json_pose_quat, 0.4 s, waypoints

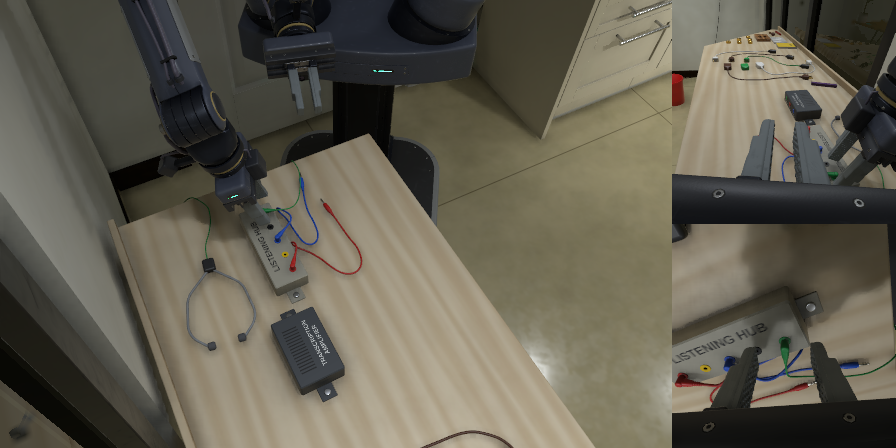R 515 -110 855, -8 30 -95, -96 -27 0, 45. L 406 -43 984, 93 30 -21, 30 -95 -1, 16. Camera 1097 97 1667, -57 -8 -82, -14 99 0
{"right": {"position": [0.515, -0.110, 0.855], "rotation": [0.095, -0.787, 0.597, 0.124], "gripper": 0.045}, "left": {"position": [0.406, -0.043, 0.984], "rotation": [0.099, -0.768, -0.117, -0.622], "gripper": 0.016}}

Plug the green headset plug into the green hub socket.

{"right": {"position": [0.518, -0.125, 0.920]}, "left": {"rotation": [0.099, -0.768, -0.118, -0.622]}}
